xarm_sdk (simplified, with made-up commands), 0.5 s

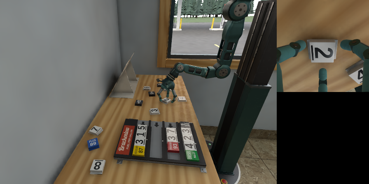R 406 28 25, 0 0 -100, -93 -36 0, 76, tips 0 -46 153, 41 24 153, -40 23 152. Base. Camera 484 976 573, 12 -88 -47, -99 -13 -1
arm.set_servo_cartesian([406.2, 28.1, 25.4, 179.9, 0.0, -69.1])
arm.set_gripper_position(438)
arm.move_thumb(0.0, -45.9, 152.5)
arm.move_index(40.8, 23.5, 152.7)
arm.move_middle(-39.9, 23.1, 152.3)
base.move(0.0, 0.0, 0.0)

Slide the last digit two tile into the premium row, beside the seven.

arm.set_servo_cartesian([405.7, 28.2, 21.2, 180.0, 0.0, -69.1])
arm.set_gripper_position(214)
arm.move_thumb(0.0, -34.7, 151.8)
arm.move_index(30.6, 17.8, 152.1)
arm.move_middle(-24.2, 13.8, 152.3)
base.move(-0.1, 0.0, 0.0)
